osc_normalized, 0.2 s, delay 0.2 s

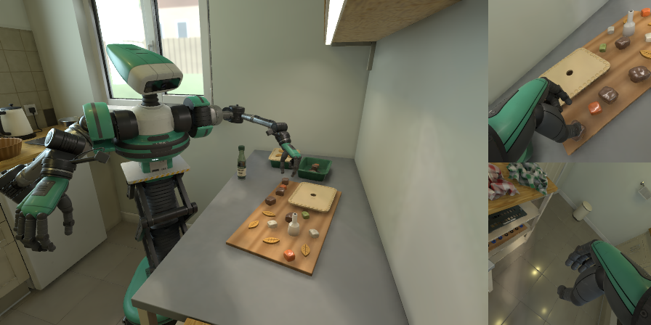R 520 -349 177, 0 -1 -100, 78 -63 0, 40, tips 15 19 124, 21 74 125, 4 74 126, -12 75 122, -27 77 109. L 369 497 81, 6 -25 -97, -97 -25 1, 23, tips 15 -20 124, 15 -74 126, 6 -44 74, -10 -40 66, -22 -39 59. Base. Camera 1139 -245 540, -78 51 -36, 55 84 0

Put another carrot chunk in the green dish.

[0.000, 0.000, 0.000, 0.000, 0.000, 0.000, 0.17, 0.000, 0.000, 0.000, 0.000, 0.000, 0.000, 0.000, 0.000, 0.000, 0.000, 0.000, 0.000, 0.000, 0.000, 0.000, 0.016, -0.053, -0.003, -0.023, -0.007, -0.007, 0.51, 0.000, 0.000, 0.000, 0.000, 0.000, 0.000, 0.000, 0.000, 0.000, 0.000, 0.000, 0.000, 0.000, 0.000, 0.000, 0.000, 0.000, 0.000]
